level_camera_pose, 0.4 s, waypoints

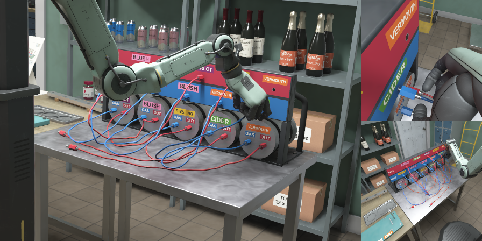R 246 399 1634, 4 86 51, 80 28 -53, 14, tips 22 34 128, 23 81 131, 8 53 82, -14 49 74. Base. Camera 558, 2 25 97, 100 -7 0
R562600658504586551580528447014t500500500i500500500m500500500r500500500 B500500500

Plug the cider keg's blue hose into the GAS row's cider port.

R562600659504586551581527447006t501504500i501494500m500499508r500500506
